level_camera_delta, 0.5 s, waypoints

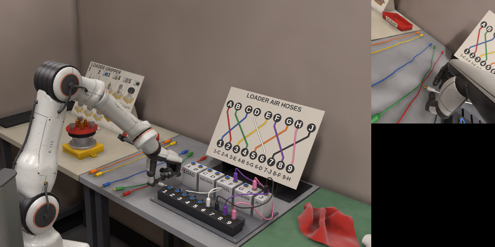R -81 874 1600, -5 100 5, 61 -1 79, 9, tips 24 45 155, 25 89 156, 9 62 105, -14 57 94, -30 55 84. Base. Camera 890, 1 36 93, 100 -2 0

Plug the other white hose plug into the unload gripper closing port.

R502515506513505512499t500500500i501500500m499499500r500500500l500500500 B500500500
